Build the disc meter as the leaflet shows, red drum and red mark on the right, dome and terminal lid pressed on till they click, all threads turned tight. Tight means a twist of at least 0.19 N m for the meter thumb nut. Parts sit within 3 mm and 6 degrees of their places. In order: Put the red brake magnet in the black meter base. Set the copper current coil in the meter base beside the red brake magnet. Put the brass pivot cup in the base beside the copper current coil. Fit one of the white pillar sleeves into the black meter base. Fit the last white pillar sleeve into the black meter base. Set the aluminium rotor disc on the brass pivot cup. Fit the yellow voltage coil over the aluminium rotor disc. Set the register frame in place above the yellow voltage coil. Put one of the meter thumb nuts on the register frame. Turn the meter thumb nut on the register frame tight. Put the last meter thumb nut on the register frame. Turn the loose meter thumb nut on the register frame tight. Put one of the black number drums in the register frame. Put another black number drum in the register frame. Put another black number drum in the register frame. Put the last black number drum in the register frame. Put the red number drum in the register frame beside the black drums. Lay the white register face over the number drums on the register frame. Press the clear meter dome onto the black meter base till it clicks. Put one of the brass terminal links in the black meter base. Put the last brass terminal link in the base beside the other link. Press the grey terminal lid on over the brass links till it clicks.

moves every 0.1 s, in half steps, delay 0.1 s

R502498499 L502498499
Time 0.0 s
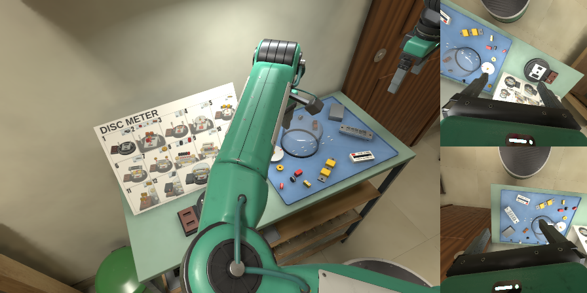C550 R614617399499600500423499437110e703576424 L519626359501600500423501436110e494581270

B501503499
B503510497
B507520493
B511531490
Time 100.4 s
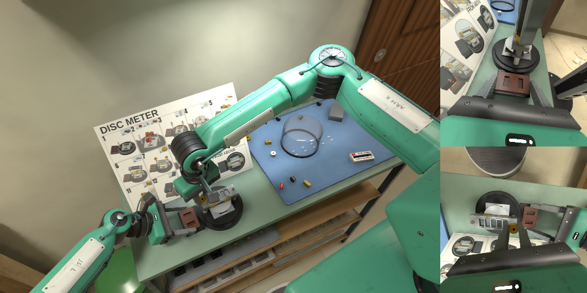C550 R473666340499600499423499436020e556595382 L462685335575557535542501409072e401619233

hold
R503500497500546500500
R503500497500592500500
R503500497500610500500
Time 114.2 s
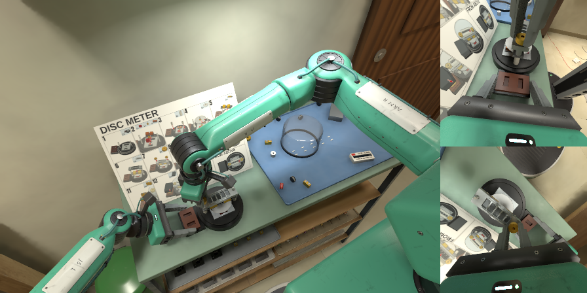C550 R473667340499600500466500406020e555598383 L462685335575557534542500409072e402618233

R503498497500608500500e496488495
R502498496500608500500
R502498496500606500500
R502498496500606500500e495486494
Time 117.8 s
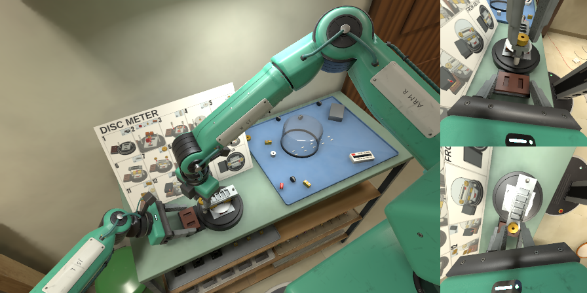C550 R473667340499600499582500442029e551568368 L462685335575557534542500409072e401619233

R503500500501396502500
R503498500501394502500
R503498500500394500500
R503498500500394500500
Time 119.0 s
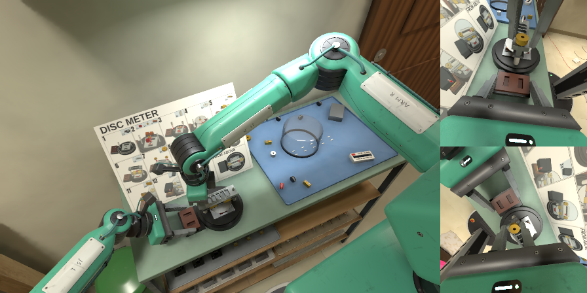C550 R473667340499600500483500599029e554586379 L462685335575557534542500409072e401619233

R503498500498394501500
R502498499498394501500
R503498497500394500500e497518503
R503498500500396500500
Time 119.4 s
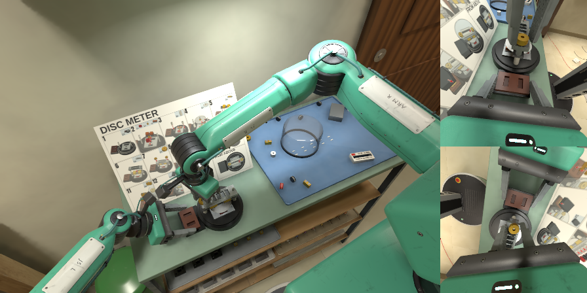C550 R473667340499600499418500558029e555591381 L462685335575557534542500409072e401619233

R503498500500394500500
R503500500500394500500
R502498499501394502500
R503498500500394500500e497510500
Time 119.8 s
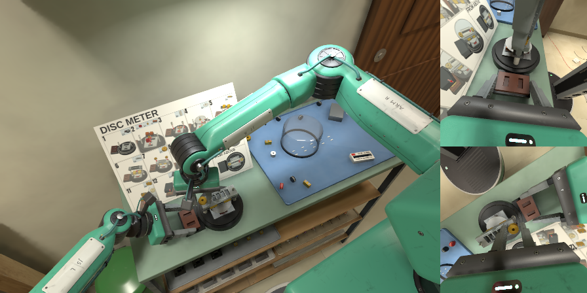C550 R473667340499600500401499483029e555595382 L462685335575557534542500409072e401618233

R504498499500396500500
R503498497500394500500
R502498499500394500500
R503498500500394500500
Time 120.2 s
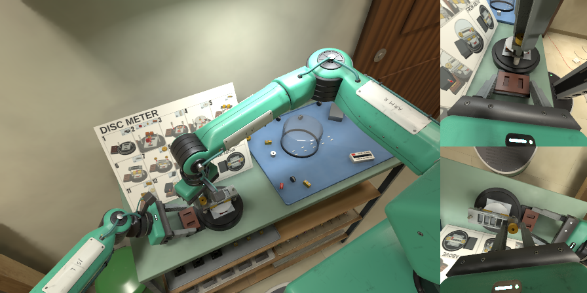C550 R473667340499600500442499418029e555597383 L462685335575557534542500409072e401619233

R503498500500402500500
R502498499500440500500
R502498499500478500500
hold
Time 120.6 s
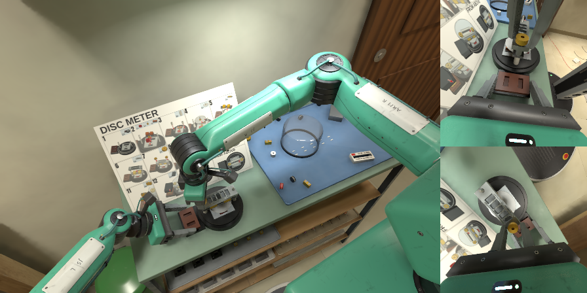C550 R473667340500600500495500400029e555600383 L462685335575557534542500409072e402619233

R504500499500500500471
hold
R503498497
hold
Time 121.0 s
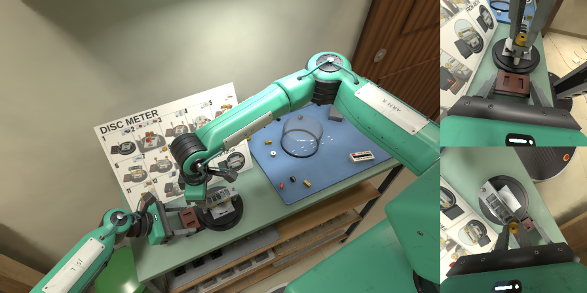C550 R473667340500600500496500400020e555600383 L462685335575557534541500409072e401619233

R503498497498508501500
R503498497500544500500
R503498497500582500500e496486495
R503498497500602500500
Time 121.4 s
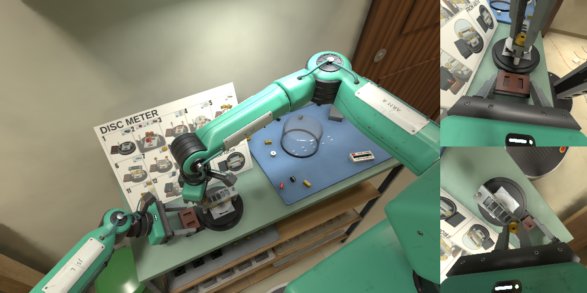C550 R473667340500600500474500403020e555599383 L462685335575557534541500409072e402619233

R503498497500606500500
R503498497500608500500
R502498496500606500500
R502498496500606500500
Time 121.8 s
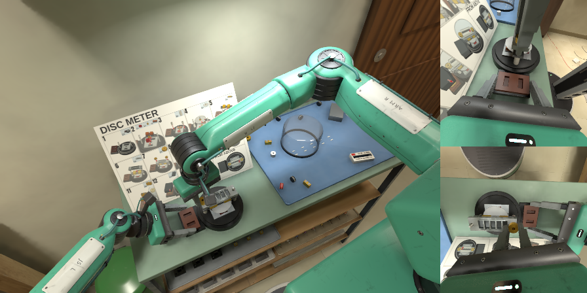C550 R473667341499600500413499450020e555596382 L462685335575557534541500409072e402618233

R502498496500606500500
R502498496500606500500
R502498496500606500500e493484492
R502498496500606500500
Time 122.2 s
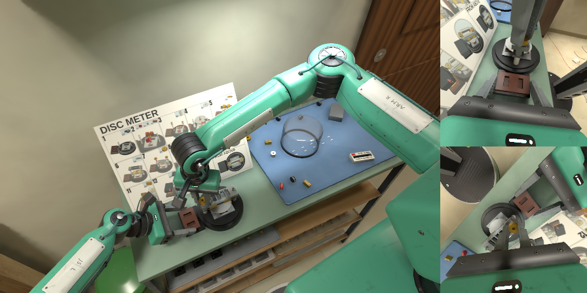C550 R473667341499600500403500525020e555594382 L462685335575557534541500409072e402618233

R502498496500606500500
R502498496500606500500
R500498497500606500500e495480491
R500498497500606500500
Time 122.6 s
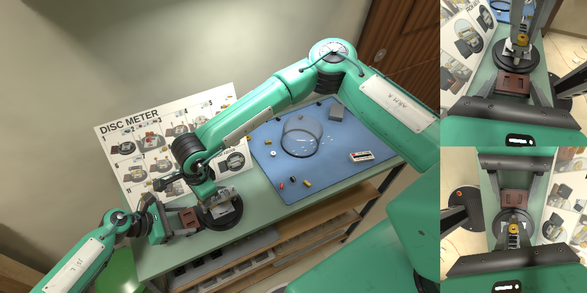C550 R473667340500600500449500586020e555590381 L462685335575557534541500409072e402618233

R500498497500608500500
R500498497501608502500
R500500497501606502500
R500498497501606502500
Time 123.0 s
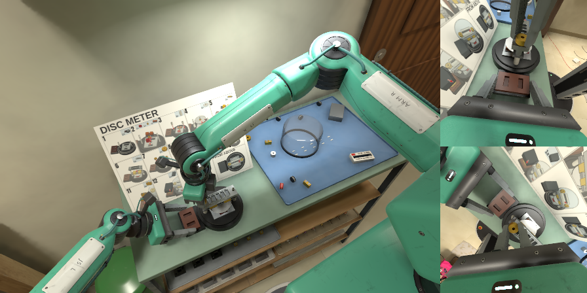C550 R473667340500600500525500597020e554585379 L462685335575557534542500409072e402619233

R500498497500608500500e493474485
R502498499500606500500
R502498499500606500500
R502498499500606500500
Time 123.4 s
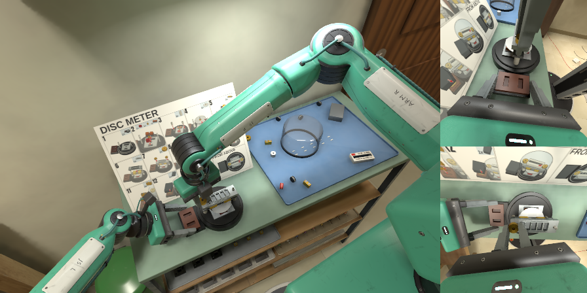C550 R473667340499600499586501551020e553580377 L462685335575557534542500409072e402618233

R502500499500608500500
R502498499500606500500
R503498500502606499500
R503498500502606499500
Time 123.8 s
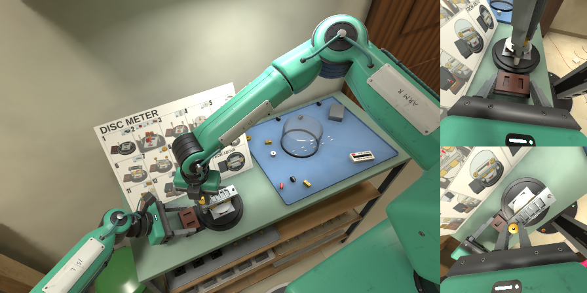C550 R473667340499600499597501475020e552574373 L462685335575557534542500409072e401618233

R503498500500600500500
R504498499500562500500
hold
hold
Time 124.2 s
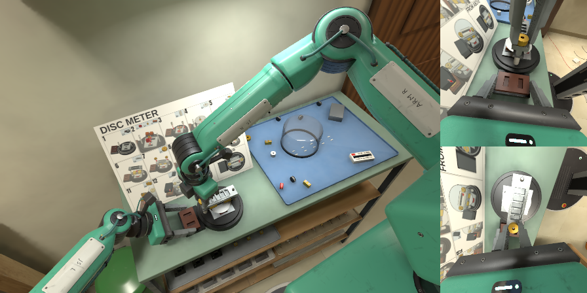C550 R473667340499600500568501426020e551568369 L462685335575557534542500409072e401618233

R504498499500500500500
hold
R504498499500500500510
R504498499500498500509
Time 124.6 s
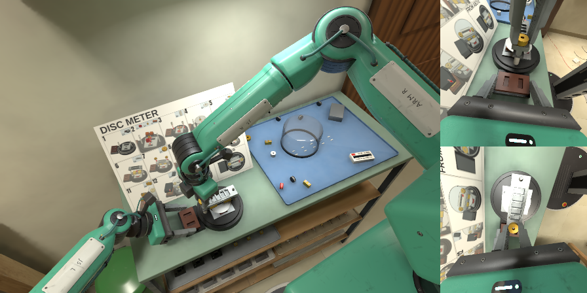C550 R473667340499600500567501426020e551568369 L462685335575557534541500409072e401618233

hold
hold
R503498500500494500500
R503498500500456500500
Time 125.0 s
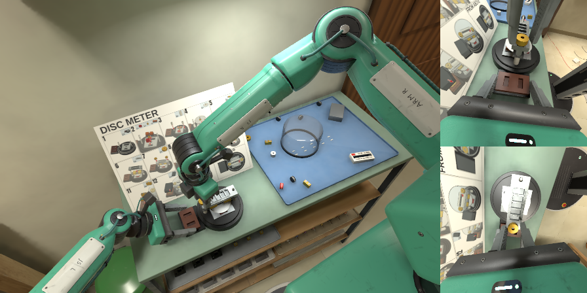C550 R473667340499600500568500427029e551568369 L462685335575557534541500409072e401618233

R502498499500416500500
R502500499500398500500
R502500499500396500500
R503498500500394500500
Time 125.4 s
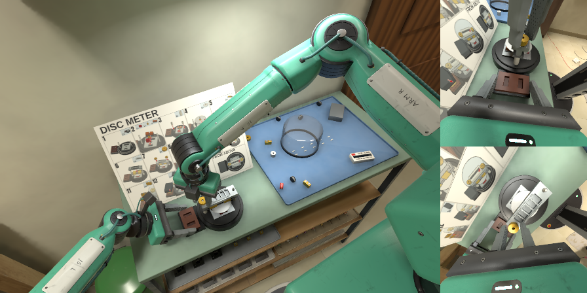C550 R473667340500600500598500478029e552573372 L462685335575557534541500409072e401618233

R503498500500394503500e503528516
R503498500500396503500
R503498497500394500500
R503500497500394500500
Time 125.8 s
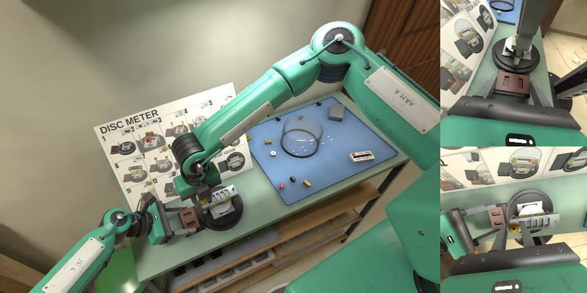C550 R473667340499600500585501553029e553579376 L462685335575557534541500409072e402618233

R503500500500394500500
R503498500500394500500
R503498500500394503500
R502498499498394501500
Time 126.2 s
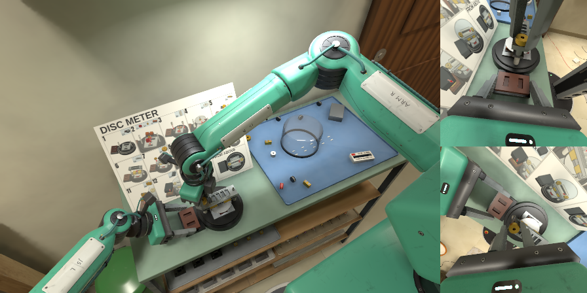C550 R473667340500600500523500597029e554585379 L462685335575557534541500409072e401618233

R503498500500394500500e498520504
R502498499500394500500
R502498499501394502500
R503500500500396500500
